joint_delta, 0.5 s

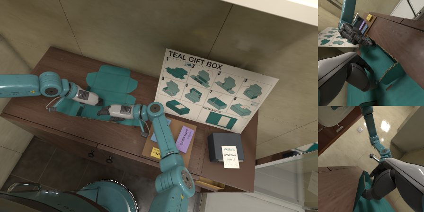R joints 46 13 -51 56 120 -67 -98, 451 40 50, -11 66 -74, -13 73 67, 29, tips 14 17 124, 15 77 125, 7 43 74. L joints 71 40 -94 91 -103 32 142, 506 123 17, 27 5 -96, -15 99 1, 12, tips 15 -28 124, 16 -65 124, 6 -43 74. Torso joints 324. Base. Camera 211 -199 797, 43 5 -90, 28 -96 8

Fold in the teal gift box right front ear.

R503497501491503495499499t500500500i500501500m500500500 L494492496486502499494502t499501500i499497502m500500499
